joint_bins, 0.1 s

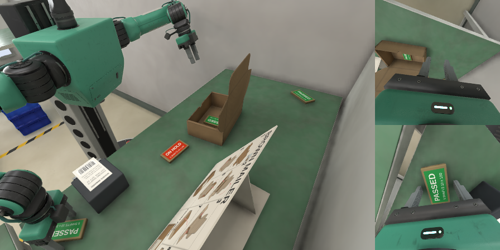R joints 86 109 -100 126 82 -77 -5, 313 -546 793, 0 0 -100, -39 92 0, 82. L joints 100 62 -84 131 85 -86 56, 490 235 978, 37 -9 -93, 24 97 0, 35. Torso joints 519. Base. Camera 741 -626 1339, -26 71 -66, 95 29 -7

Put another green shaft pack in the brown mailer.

128 128 128 128 128 128 128 178 128 128 128 128 128 128 128 81 128 128 128 128
